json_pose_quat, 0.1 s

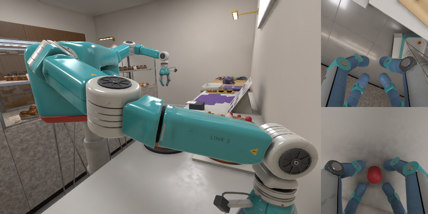R 530 -554 868, 0 -1 -100, 74 67 -1, 40, tips 0 -27 123, 27 0 123, 0 27 123, -27 0 123. L 403 481 1058, -1 -1 -100, 72 -70 0, 26, tips 0 19 123, 20 0 123, 0 -20 123, -19 0 123. Base. Camera 338 -774 1224, 2 96 -27, 100 -3 -5
{"right": {"position": [0.530, -0.554, 0.868], "rotation": [0.003, 0.407, 0.913, -0.005], "gripper": 0.040, "thumb": [0.000, -0.027, 0.123], "index": [0.027, 0.000, 0.123], "middle": [0.000, 0.027, 0.123], "ring": [-0.027, 0.000, 0.123]}, "left": {"position": [0.403, 0.481, 1.058], "rotation": [0.001, 0.921, 0.390, -0.006], "gripper": 0.026, "thumb": [0.000, 0.019, 0.123], "index": [0.020, 0.000, 0.123], "middle": [0.000, -0.020, 0.123], "ring": [-0.019, 0.000, 0.123]}, "base": [0.000, 0.000, 0.000]}

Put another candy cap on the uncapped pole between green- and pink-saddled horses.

{"right": {"position": [0.530, -0.555, 0.868], "gripper": 0.033, "thumb": [0.000, -0.023, 0.123], "index": [0.022, 0.000, 0.123], "middle": [0.000, 0.023, 0.123], "ring": [-0.022, 0.000, 0.123]}, "left": {"ring": [-0.020, 0.000, 0.122]}}
